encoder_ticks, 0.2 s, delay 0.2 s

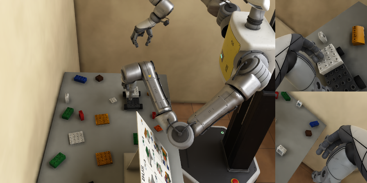R joints 86 77 -75 125 -111 67 -114, 529 -195 198, -1 0 -100, 99 15 -1, 38, tips 14 24 134, 26 78 136, 7 78 136, -11 44 71. L joints 45 37 -38 113 73 -82 -15, 578 70 72, -1 4 -100, -15 99 4, 68, tips 12 -9 134, 26 -94 135, 7 -92 135, -11 -43 71. Torso joints 616. Base. Camera 577 1193 1076, -2 -75 -66, -100 -2 6
3027,2919,1199,3469,786,2812,751,38,14,24,134,26,78,136,7,78,136,-11,44,71,2565,2465,1621,3338,2881,1117,1880,68,12,-9,134,26,-94,135,7,-92,135,-11,-43,71,616,0,0,2048

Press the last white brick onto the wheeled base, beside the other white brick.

3029,2921,1201,3473,787,2814,752,38,14,23,135,26,78,135,7,78,136,-11,44,70,2590,2469,1619,3347,2887,1090,1905,66,11,-9,134,25,-92,135,7,-93,135,-11,-43,71,616,0,0,2048
